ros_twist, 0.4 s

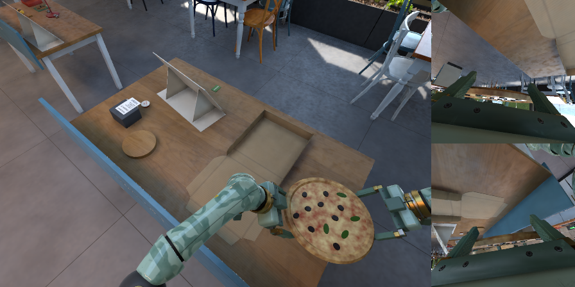R 524 -108 277, -2 70 -71, -100 -2 1, 110. L 522 108 280, 1 -70 -72, 100 0 1, 110. Base. Camera 295 313 924, 60 1 -80, 3 -100 0

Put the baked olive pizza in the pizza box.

right_twist: {linear: {x: 0.000, y: 0.000, z: 0.000}, angular: {x: 0.00, y: 0.00, z: 0.00}}
right_gripper: {position: 0.110}
left_twist: {linear: {x: 0.000, y: 0.000, z: 0.000}, angular: {x: 0.00, y: 0.00, z: 0.00}}
left_gripper: {position: 0.110}
cmd_vel: {linear: {x: 0.012, y: -0.029}, angular: {z: 0.042}}
